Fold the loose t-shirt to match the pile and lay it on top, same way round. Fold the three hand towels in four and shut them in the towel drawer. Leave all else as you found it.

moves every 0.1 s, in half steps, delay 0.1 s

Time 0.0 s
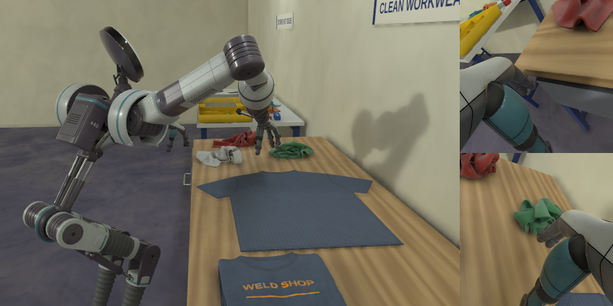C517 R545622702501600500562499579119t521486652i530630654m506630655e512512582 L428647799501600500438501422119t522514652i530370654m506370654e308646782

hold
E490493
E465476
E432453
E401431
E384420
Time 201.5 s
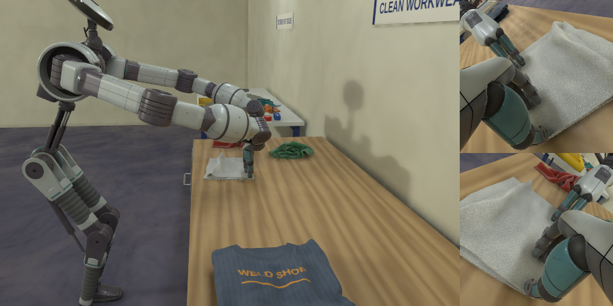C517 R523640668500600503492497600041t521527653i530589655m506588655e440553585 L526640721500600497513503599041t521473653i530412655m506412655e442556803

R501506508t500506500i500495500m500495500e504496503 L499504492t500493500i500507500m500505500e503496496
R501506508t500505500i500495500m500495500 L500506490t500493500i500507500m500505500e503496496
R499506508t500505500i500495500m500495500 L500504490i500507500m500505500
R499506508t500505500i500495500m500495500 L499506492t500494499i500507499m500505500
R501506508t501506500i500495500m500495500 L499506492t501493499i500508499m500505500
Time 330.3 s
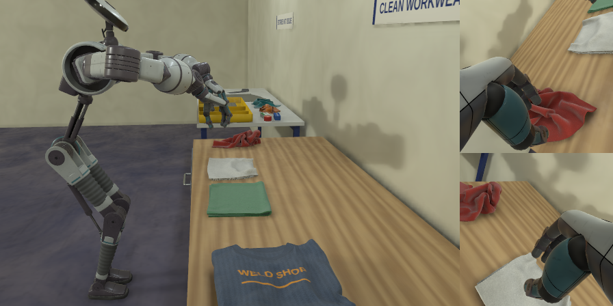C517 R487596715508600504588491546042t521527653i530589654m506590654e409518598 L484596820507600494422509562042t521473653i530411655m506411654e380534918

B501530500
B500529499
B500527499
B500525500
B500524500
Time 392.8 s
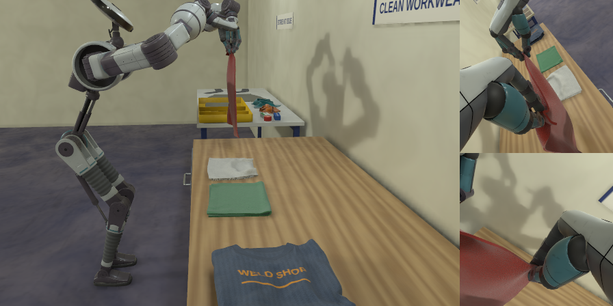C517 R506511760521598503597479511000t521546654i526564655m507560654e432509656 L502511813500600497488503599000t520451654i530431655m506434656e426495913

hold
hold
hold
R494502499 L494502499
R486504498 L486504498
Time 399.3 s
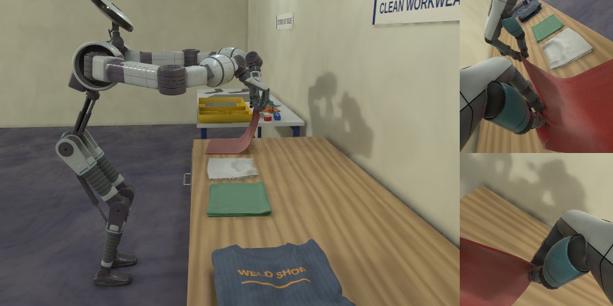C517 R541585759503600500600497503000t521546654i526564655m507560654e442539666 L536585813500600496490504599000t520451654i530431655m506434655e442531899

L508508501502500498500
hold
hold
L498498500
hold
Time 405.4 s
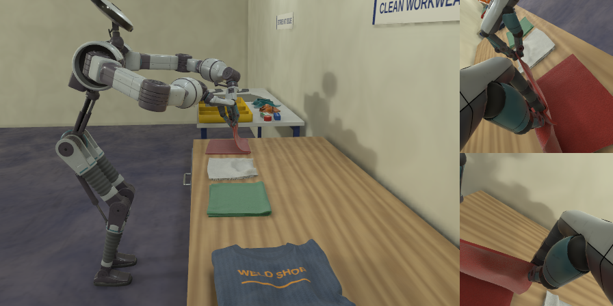C517 R505605759533595499595467498000t521546654i526564655m507560654e425553650 L505607813512599497503502600000t520451654i530431655m506434655e426540921

R463530504500500490500 L465528502
R463532502500500490500e487520496 L467528502501500496500
R463530502500500490500 L469530503
R465532502499500492500 L469532503500502498500
R463536502501500492500 L469534501
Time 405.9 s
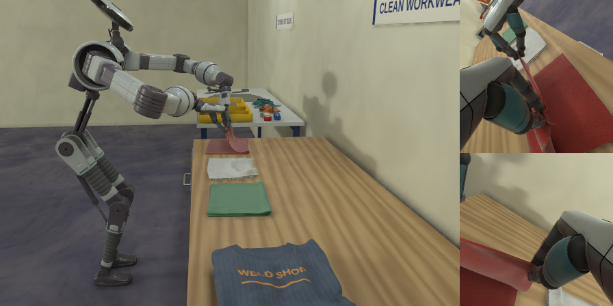C517 R496612759541591499591459498000t521546654i526564655m507560654e421559649 L497614813516599497502502600000t520451654i530431655m506434655e422541925

R467534500501500492500 L471530501498500498500
R467534500499500494500 L471532501
R467536502499500494500e493522503 L471534501500500498500
R469534503499500492500e493522503 L471532501500500498500
R469534501499500492500e491524503 L473530501501500496500
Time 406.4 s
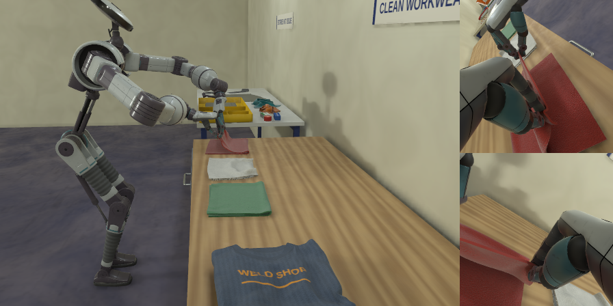C517 R488621760547588499588453498000t521546654i526564655m506560654e418566648 L489623813517598497503503600000t520451654i530431655m506434655e418545928

R471532501501500494500 L475530502e490504508
R473530501501500494500 L475526502e491504507
R477526502 L479526502e491506507
R479524502499500496500 L482522501500500498500
R482522501499500496500 L484520501
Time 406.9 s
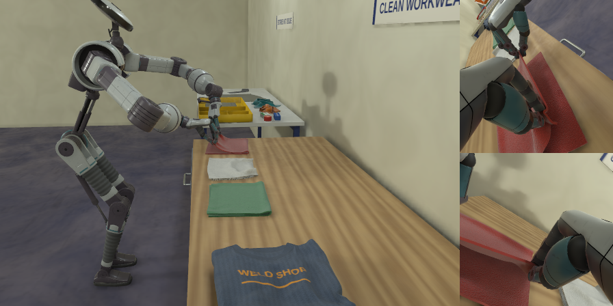C517 R481629760552585499585448498000t521546654i526564655m506560654e415572649 L483630814519598497503502600000t520451654i530431655m506434655e415546930

R486516500 L487514502
R490512500500500498500 L490510500
R494508501 L494506499
hold
hold
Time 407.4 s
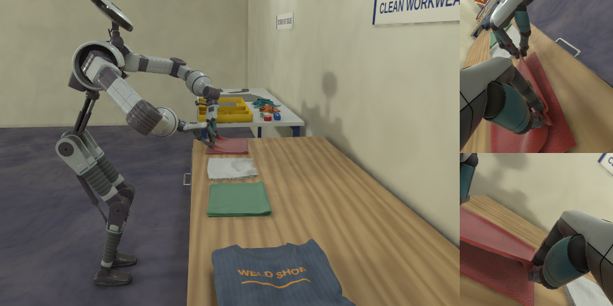C517 R478633760554584499584446498000t521546654i526564655m506560654e414575649 L480634814520598497503502600000t520451654i530431655m506434655e414548931

hold
R494504499 L494506501
R486510500 L486510502
R482514501 L482512501
R484512501 L484510501
R490508500 L490508500
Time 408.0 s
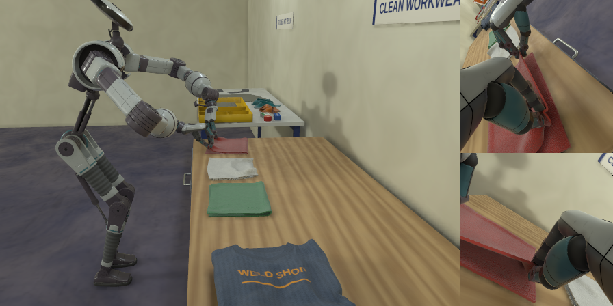C517 R475635760554584499584446498000t521546654i526564655m506560654e413576649 L477635814520598497503502600000t520451654i530431655m506434655e413549932

hold
L500500500
hold
Rt504529489m500493496 Lm500510495
Rt503520492i503487495m500500497 L501500506t503483493i500508496m500502497
Rt501503497i503503499m499512500 L500500510t501505498i500491499m500488499
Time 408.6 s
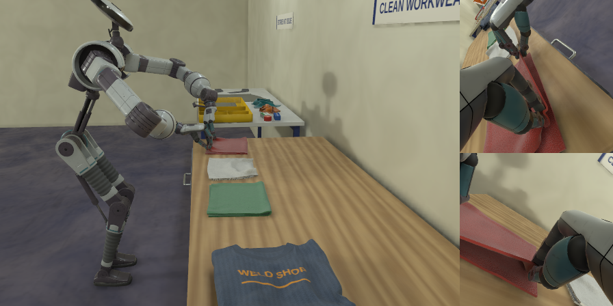C517 R474636760554584499584446498000t521546654i526564655m506560654e413577649 L476636814520598497503502600000t520451654i530431655m505434655e412549932

Rt500490499i503515500m500522502 L500500514t501519500i500485500m500478499
Rt499488499i502516499m500518501 L499500516t501524500i500481500m500480500
Rt500487500i502515499m500511500 L499500516i500486500m500487500
Rt500495501i501506500m500503500 L500500514t500507500i500493500m500496500
Ri500501500m500501500 L500500512i500498500e493494507
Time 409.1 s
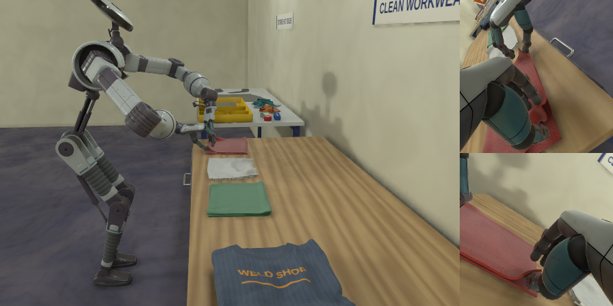C517 R474636760554584499584446498027t521534653i530582654m506581654e413577649 L476636818520598497503502600042t522473653i530411654m506411654e410549934

L500500510e495492507
Rt500501500 L501500506
Ri500499500
hold
hold
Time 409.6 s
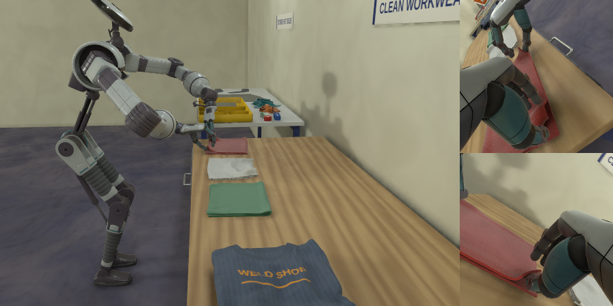C517 R474636760554584499584446498026t521535653i530581654m506582654e413577649 L476636820520598497503502600043t522473653i530410654m506411654e409548935

R494496501 L500494500500500502500
R488490500500500502500e504492499 L500486500499498506500
R482482501499500504500 L502478500498496510500
R478476500501500506500 L502474500498494512500
R471474501501500508500 L502468500500494514500
R470470499501500508500 L504462501499492516500
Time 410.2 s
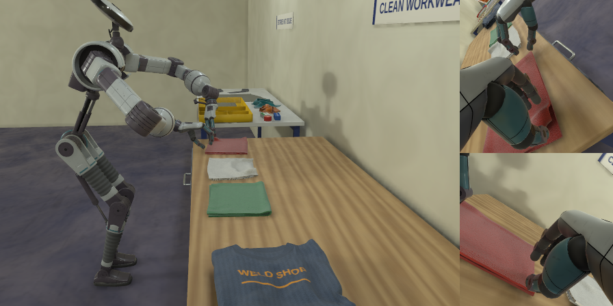C517 R471632761552585499585448498026t521535653i530581654m506582654e413576649 L476632820514599497500503600043t522473653i530410654m506411654e409547935

R475466492498500510500 L506460503499492518500e509480495
R485462483498498512500 L505462507499492516500
R497462473499494516500 L504466511498488510500
R505466468499492516500 L503468517499484506500
R510466465499492516500e473436457 L502468521500480502500
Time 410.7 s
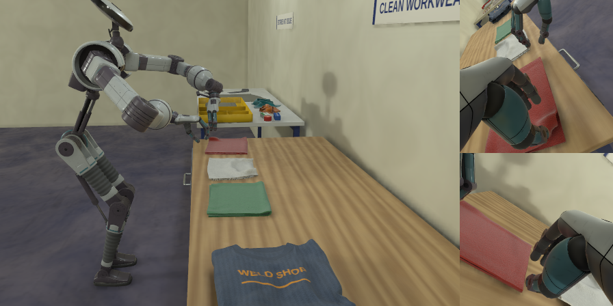C517 R465624758543590499590457500026t521535653i530581654m506582654e410569643 L477623821501600496492504600043t522473653i530410654m506411654e410543935

R510466465497492516500e474436461 L502468523500480500500
R512466464498492514500 L502470525500480500500
R514466464500492514500 L504470525500482500500
R514466464499492516500 L504470525500482500500
R512466464499492516500 L504470525500482500500e477476516
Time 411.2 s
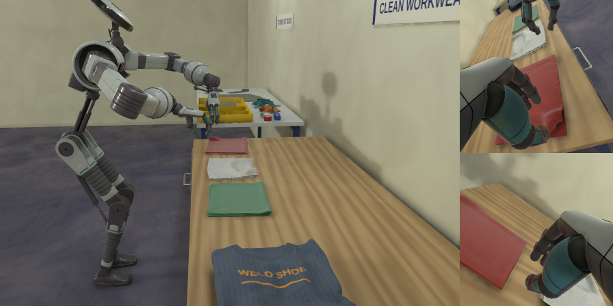C517 R467616749531595501595469507026t521535653i530581654m506582654e402554634 L477615827501600496475504597043t522473653i530410654m506411654e404538940

R512468466500492514500 L504470525500480500500
R512468466500492514500 L504470523500480500500
R512468466500492514500 L504468523502482500500
R514468466500492514500 L504470525502482500500
R512472468498492512500 L502472521500484500500
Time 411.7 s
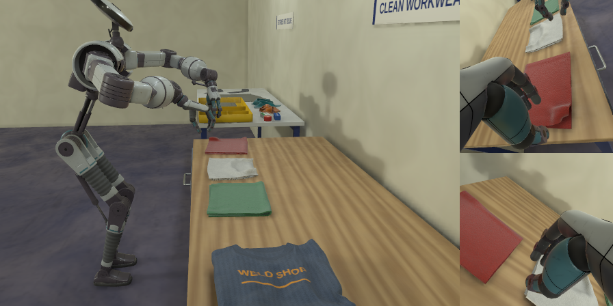C517 R470607740518598502597482515026t521535653i530581654m506582654e393543627 L478607833501600497458504591043t522473653i530410654m506411654e398533945

R511474473498494510500 L501478518500486500500
R508480479501496508500 L502482514500490500500
R507486485501496508500 L502486511500492500500
R504492490 L503492507
hold
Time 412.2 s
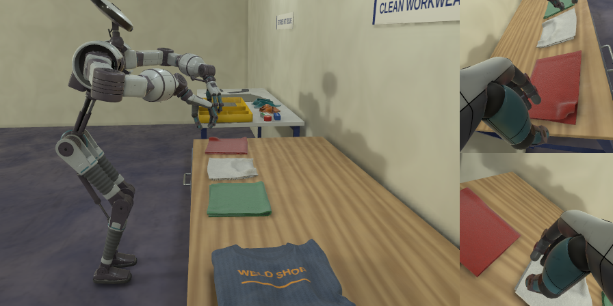C517 R472601733509600502598491520026t521535653i530581654m506582654e387538624 L479601838502600497448503586043t522473653i530410654m506411654e393531947

R500500500
hold
B499500500
B492499500
B479497501
B464495501
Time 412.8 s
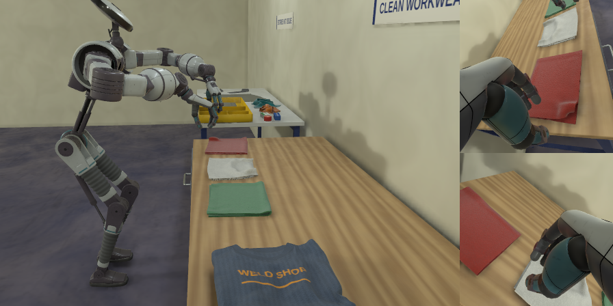C517 R471601733508600502598492520026t521535653i530581654m506582654e386538624 L478602838501600497448503585043t522473653i530410654m506411654e392531947

B451493501
B442491501
B438491501
B440491501
B446492501
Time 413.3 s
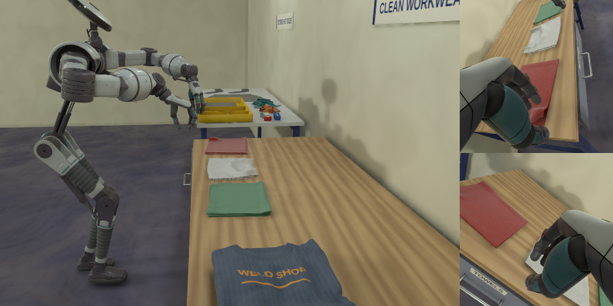C517 R443601727509600502597491521026t521535653i530581654m506582654e362538619 L450601832502600497448503585043t522473653i530410654m506411654e367531942

B456493501
B469495501
B485498501
hold
hold
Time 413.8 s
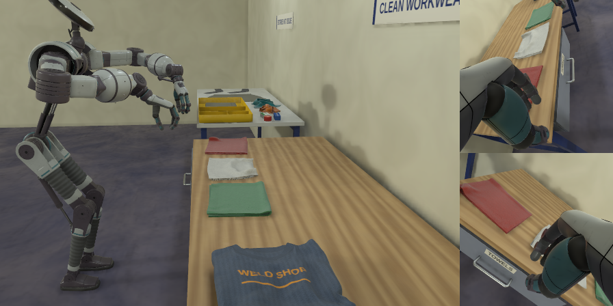C517 R425600724509600502597490521026t521535653i530581654m506582654e343538614 L432600829502600497447504585043t522473653i530410654m506411654e346531938

hold
hold
hold
hold
hold
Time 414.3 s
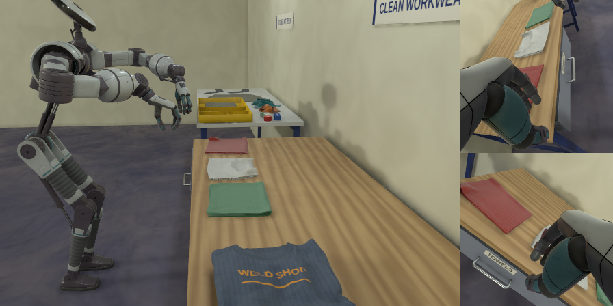C517 R427601724509600502597491521026t521535653i530581654m506582654e344538615 L433601829502600497447503585043t522473653i530410654m506411654e347531938

hold
hold
hold
R495512503501500494500t500498500i500503500m500502500
R493526507502502488500t500496500i500504500m500504500
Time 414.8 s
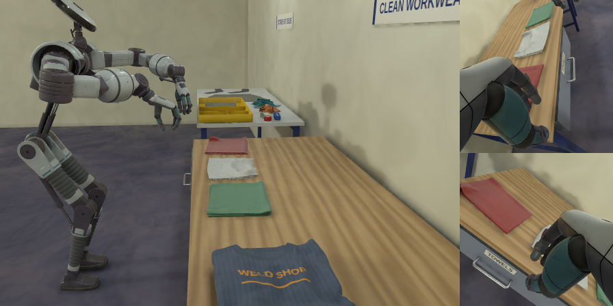C517 R427601724509600502597491521026t521535653i530581654m506582654e343538615 L433601829502600497447503585043t522473653i530410654m506411654e347531938

R490544508503504482500m500503500
R488554510504504478500
R485566516505504472500
R483570517506504469500
R483576517506506469500
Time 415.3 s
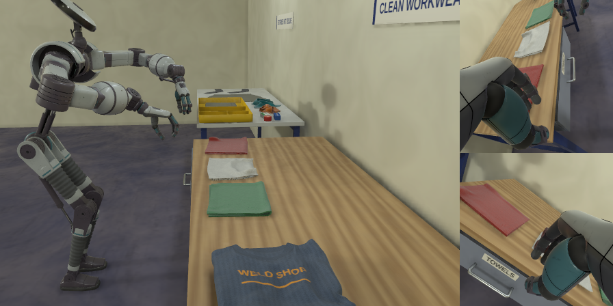C517 R425614727528596505594472517034t521531653i530585654m506585654e342544615 L433601829502600497447503585043t522473653i530410654m506411654e346531938

R483578517506506469500e511558516
R484578519506504467500e514564521
R487576518506504467500e514572525
R489576516506506467500e515580529
R493574517506506467500e516582535
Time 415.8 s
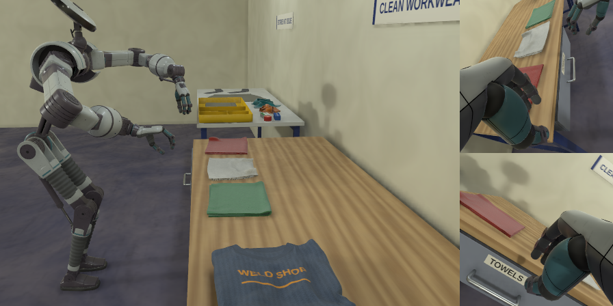C517 R422633732554584507583446511034t521531653i530585654m506585654e344560618 L433601829502600497447503585043t522473653i530410654m506411654e346531938

R497578518504504466500e515584539
R501582516504504466500e516586546
R503584517502504468500e515586550
R507580516502504468500e517584554
R509578516502504468500e516584558
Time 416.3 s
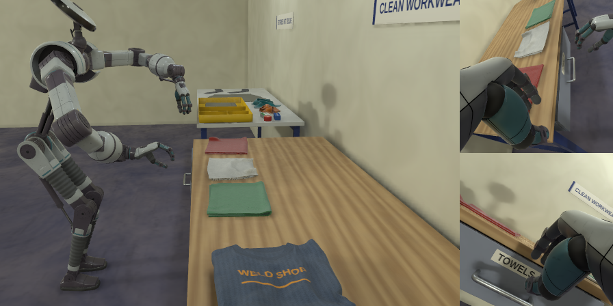C517 R423652736576564508564424507034t521531653i530585654m506585654e348581629 L433601829502600497447503585043t522473653i530410654m506411654e346531938

R512576514504504468500e513582561
R512568514503502470500e511574561
R510562512503502474500e508564556
R508550510502502480500e506550548
R507534507501502486500
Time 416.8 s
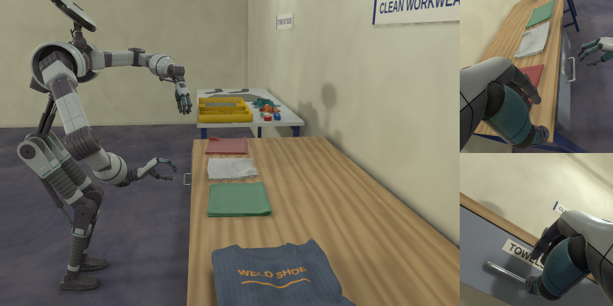C517 R427669740590542508542409503034t521531653i530585654m506585654e351600643 L433601829502600497447503585043t522473653i530410654m506411654e346531938

R503520505499502492500
hold
hold
hold
R514504501
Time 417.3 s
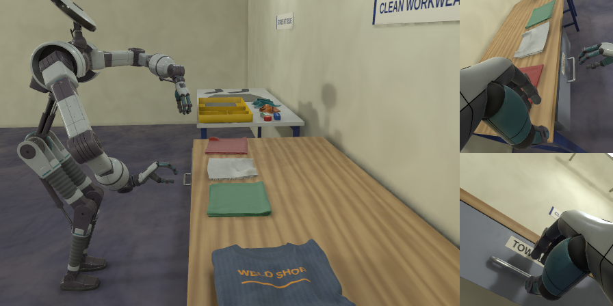C517 R427672740593537507537407503034t521531653i530585654m506585654e351605649 L433601829502600497447503585043t522473653i530410654m506411654e346531938

R528508501
R542512504
R546516504
R548516505e523504518
R546514504e523502518
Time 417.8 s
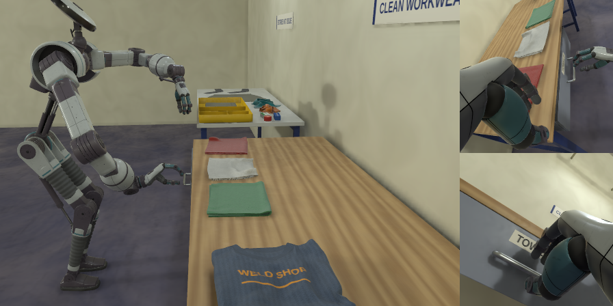C517 R436675741593537507537407503034t521531653i530585654m506585654e353607651 L433601829502600497447503585043t522473653i530410654m506411654e346531938

R542512504e517502517
R535510500e512502514
R518508501
R506504501
hold
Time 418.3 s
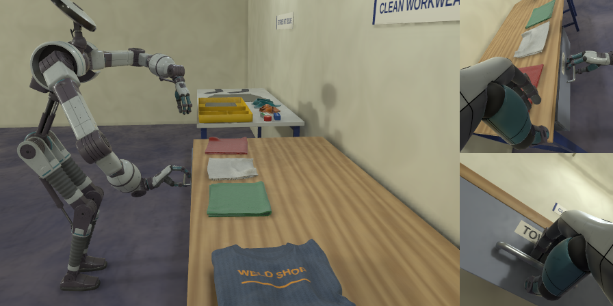C517 R444677742593537507537407503034t521531653i530585654m506585654e358607656 L433601829502600497447503585043t522473653i530410654m506411654e346531938

hold
Rt500505500i500497500m500497500
Rt500507500i500496500m500495500
Ri500496500m500495500
Rt500506500i500496500m500495500
Rt500505500i500496500m500495500
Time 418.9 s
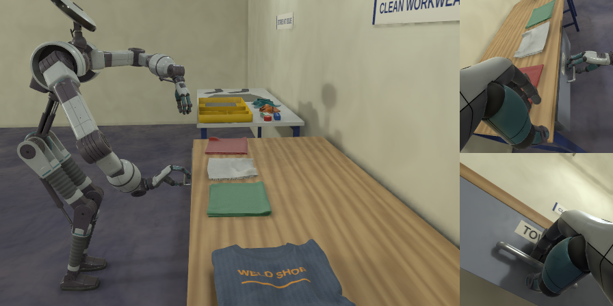C517 R444677742593537507537407503023t521537654i530581654m506580654e358607656 L433601829502600497447503585043t522473653i530410654m506411654e346531938

Rt500505500i500496500m500495500
Rt500505500i500496500m500495500
Rt500505500i500495500m500495500
Rt500505500i500495500m500495500
Rt500505500i500495500m500495500
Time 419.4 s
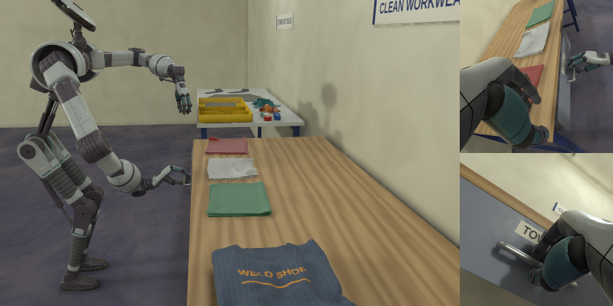C517 R444677742593537507537407503008t521545654i530574655m506572655e358607656 L433601829502600497447503585043t522473653i530410654m506411654e346531938

Rt500505500i500495500m500495500
Rt500505500i500495500m500495500
Rt500500499i500495500m500496500
Rt500504499i500499500m500499500
Rt501513495i500495497m500498498
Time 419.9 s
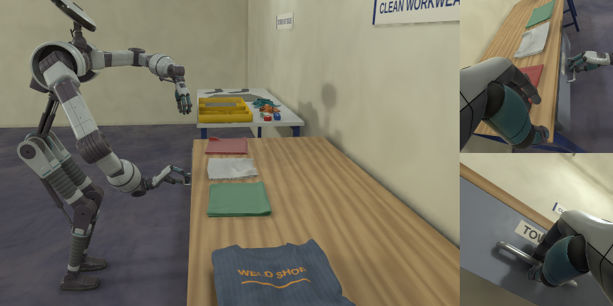C517 R444677741593537507537407503000t522548654i530568655m506565655e358608656 L433601829502600497447503585043t522473653i530410654m506411654e346531938

Rt502523492i499489495m500495497
R500498500t503528489i499485493m501493496
Rt503526490
hold
Rt503524490
Rm500496498
R496494499
R490494498
R482494499
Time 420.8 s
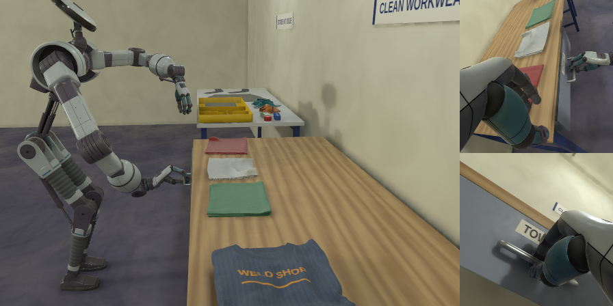C517 R445678742593537507537407503000t521552653i529566653m507563653e358608656 L434601829502600497447503585043t522473653i530410654m506411654e346531938

R474494497
R464494497
R456494496
R450494497
R448494497e484498485
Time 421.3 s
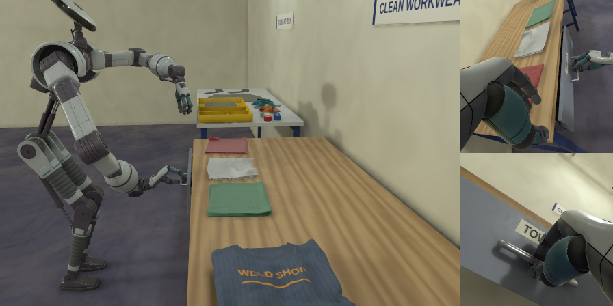C517 R439678741593537507537407503000t521552653i529566653m506563653e355608654 L434601829501600497447503585043t522473653i530410654m506411654e346531938

R444494494e484496485
R442494494e482498485
R438494495e479500484
R434494494e477500484
R432494494e475500483
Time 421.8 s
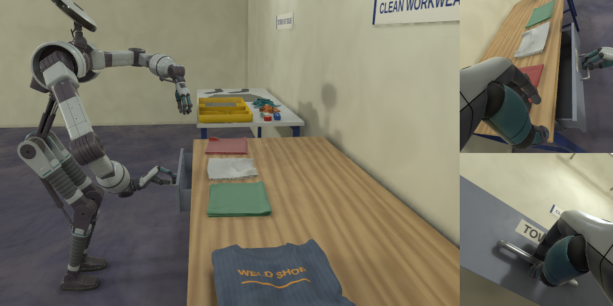C517 R427678740593537507537407503000t521552653i529566653m506563653e351608651 L434601829501600497447503585043t522473653i530410654m506411654e346531938

R432494494e474500485
R432494494e476500485
R432494494
R434494494
R436494494
